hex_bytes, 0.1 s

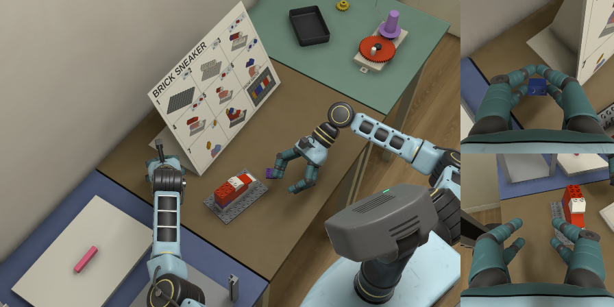R 122 1337 811, -63 57 -53, -65 0 76, 44, tips 19 -30 131, 19 30 131, -19 30 131, -19 -30 131. L -206 1367 884, -15 71 69, 98 0 22, 0, tips 19 5 131, 19 -8 131, -19 -21 131, -19 23 131. Base. Camera 1446, -2 83 56, 100 2 0

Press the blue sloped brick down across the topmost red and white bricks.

8008008008008008009D080080080080080080080080080080080080083788C76E76280D8A6FFF800800800800800800800800800800800800800800800
